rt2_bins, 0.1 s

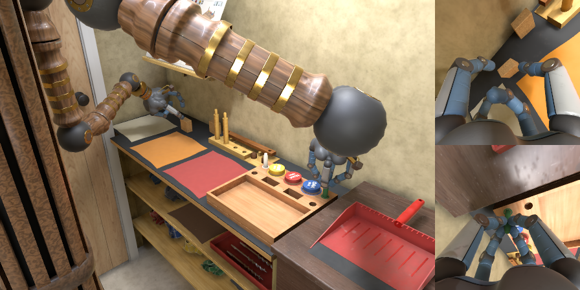R 664 -316 906, 8 14 -99, -40 91 9, 11, tips 0 -15 178, 15 0 178, 0 16 179, -16 0 178. L 639 507 902, 71 -3 -71, -5 -100 0, 70, tips 0 45 179, 50 0 179, 0 -45 179, 26 0 114. Base. Camera -171 -857 1531, 54 71 -46, 78 -63 -5

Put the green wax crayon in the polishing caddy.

0 128 128 125 128 128 128 255 128 128 128 128 128 128 128 128 128 128 128 128 128 128 128 128 128 128 163 128 128 128 128 128 128 128 128 128 128 128 128 128 128 128
